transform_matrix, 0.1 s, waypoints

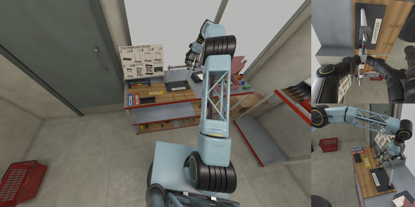R 905 42 279, -14 30 -94, -95 -31 5, 6, tips 0 -16 175, 30 98 175, 0 14 178, -30 102 174. Base. Camera 12 213 843, 57 8 -82, 14 -99 0
matrix: 0.281 -0.949 -0.144 0.905 -0.901 -0.313 0.302 0.042 -0.332 0.045 -0.942 0.279; gripper: 0.006; thumb: 0.000 -0.016 0.175; index: 0.030 0.098 0.175; middle: 0.000 0.014 0.178; ring: -0.030 0.102 0.174
base: 0.000 0.000 0.000

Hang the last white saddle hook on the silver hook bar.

matrix: 0.281 -0.953 -0.117 0.904 -0.930 -0.300 0.212 0.043 -0.237 0.049 -0.970 0.258; gripper: 0.000; thumb: 0.000 0.001 0.168; middle: 0.000 -0.012 0.165; ring: -0.030 0.108 0.170
